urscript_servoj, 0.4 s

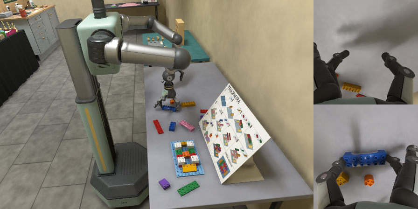R joints 83 12 -117 105 -64 -13 26, 388 -24 775, -2 1 -100, -91 41 2, 89, tips 0 -56 145, 23 92 138, 0 51 147, -23 91 138. L joints 78 49 -99 104 -75 -13 -12, 476 260 819, 0 1 -100, 92 39 0, 76, tips 0 48 145, 23 -102 129, 0 -46 146, -23 -101 131. Torso joints 754. Base. Camera 273 -1119 1558, 3 82 -57, 100 -7 -6
servoj([1.4438, 0.2053, -2.0355, 1.8256, -1.1151, -0.2267, 0.4465]) # right
rq_move(76) # right
set_thumb([0.000, -0.056, 0.145]) # right
set_index([0.023, 0.092, 0.138]) # right
set_middle([0.000, 0.051, 0.147]) # right
set_ring([-0.023, 0.091, 0.138]) # right
servoj([1.3590, 0.8542, -1.7245, 1.8186, -1.3024, -0.2195, -0.2176]) # left
rq_move(101) # left
set_thumb([0.000, 0.048, 0.145]) # left
set_index([0.023, -0.102, 0.129]) # left
set_middle([0.000, -0.046, 0.146]) # left
set_ring([-0.023, -0.101, 0.131]) # left
set_torso([0.754])
set_base([0.000, 0.000, 0.0000])

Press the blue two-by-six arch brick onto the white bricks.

servoj([1.4896, 0.3916, -2.0065, 1.9696, -1.1527, -0.2336, 0.7178]) # right
rq_move(106) # right
set_thumb([0.000, -0.024, 0.142]) # right
set_index([0.023, 0.089, 0.140]) # right
set_middle([0.000, 0.005, 0.137]) # right
set_ring([-0.023, 0.085, 0.142]) # right
servoj([1.3577, 0.8534, -1.7251, 1.8179, -1.3012, -0.2208, -0.2178]) # left
set_index([0.023, -0.102, 0.130]) # left
set_middle([0.000, -0.047, 0.146]) # left
set_ring([-0.023, -0.104, 0.128]) # left
set_base([0.000, 0.000, 0.0002])
